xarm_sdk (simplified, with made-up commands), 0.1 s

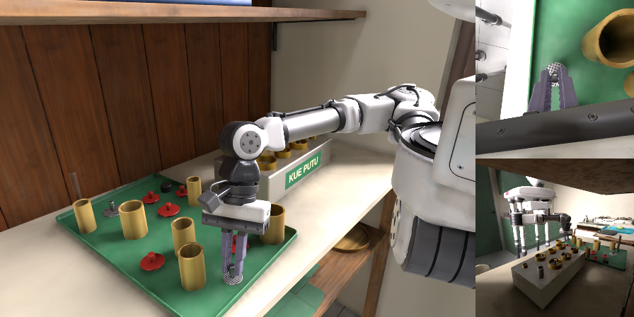R 504 114 32, -18 26 -95, 82 57 0, 11. Base. Camera 154 345 420, 75 -53 -40, -59 -81 -3
arm.set_servo_cartesian([504.4, 114.4, 32.1, -179.9, -18.4, 124.9])
arm.set_gripper_position(82)
base.move(0.0, 0.0, 0.0)

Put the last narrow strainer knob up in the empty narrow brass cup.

arm.set_servo_cartesian([505.6, 112.5, 38.2, -179.9, -18.3, 124.9])
arm.set_gripper_position(3)
